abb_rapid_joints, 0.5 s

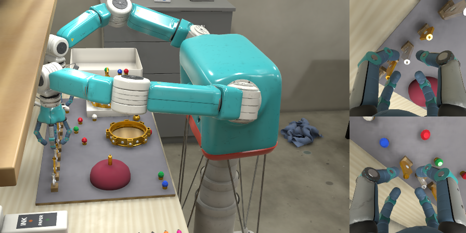R joints 112 40 -111 70 -57 71 132, 574 -168 106, -1 1 -100, 2 100 1, 39, tips 0 -26 123, 26 0 123, 0 26 123, -26 0 123. L joints 101 31 -87 60 -75 85 -43, 583 105 107, 0 0 -100, -2 -100 0, 39, tips 0 26 123, 26 0 123, 0 -26 123, -26 0 123. Torso joints 317. Base. Camera 485 1356 819, -19 -87 -45, -98 19 5
T_ROB_R: MoveAbsJ [111.7,39.8,-110.6,69.6,-56.8,71.3,132.1], vmax, fine, tool0;
T_ROB_R: g_MoveTo 38.7;
T_ROB_R: Set_thumb [0.0,-26.0,123.3];
T_ROB_R: Set_index [26.1,0.0,123.2];
T_ROB_R: Set_middle [0.0,26.1,123.2];
T_ROB_R: Set_ring [-26.1,0.0,123.2];
T_ROB_L: MoveAbsJ [101.5,30.7,-87.1,59.5,-75.3,84.5,-43.2], vmax, fine, tool0;
T_ROB_L: g_MoveTo 38.8;
T_ROB_L: Set_thumb [0.0,26.1,123.0];
T_ROB_L: Set_index [26.1,0.0,123.3];
T_ROB_L: Set_middle [0.0,-26.1,123.3];
T_ROB_L: Set_ring [-26.1,0.0,123.1];
Set_torso [317.4];
Set_base [0.0,0.0,0.0];

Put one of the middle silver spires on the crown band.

T_ROB_R: MoveAbsJ [111.5,39.8,-110.7,69.6,-57.0,70.9,132.3], vmax, fine, tool0;
T_ROB_R: g_MoveTo 39.3;
T_ROB_R: Set_thumb [0.0,-26.1,123.3];
T_ROB_R: Set_index [26.6,0.0,122.9];
T_ROB_R: Set_middle [0.0,26.6,122.9];
T_ROB_R: Set_ring [-26.6,0.0,122.9];
T_ROB_L: MoveAbsJ [101.1,30.9,-87.3,60.1,-75.6,84.1,-42.9], vmax, fine, tool0;
T_ROB_L: g_MoveTo 32.0;
T_ROB_L: Set_thumb [0.0,21.1,123.0];
T_ROB_L: Set_index [21.1,0.0,123.3];
T_ROB_L: Set_middle [0.0,-21.1,123.3];
T_ROB_L: Set_ring [-21.1,0.0,123.1];
Set_base [-0.1,0.0,0.0];
